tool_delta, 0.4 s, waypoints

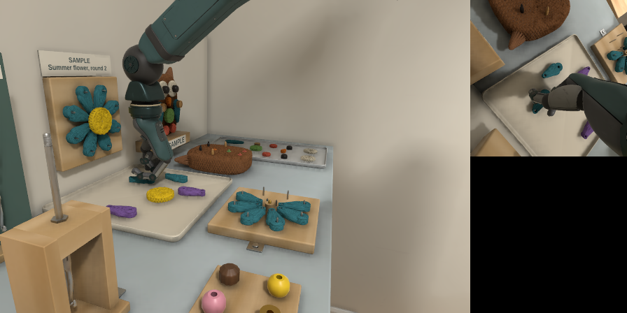R -209 231 615, -60 80 7, 79 60 -10, 0, tips 57 51 113, 21 42 63, 5 40 110. Base. Camera 259, 1 29 96, 100 -3 0

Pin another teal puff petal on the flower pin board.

R500509512500499499501t500498500i500499501m500500500
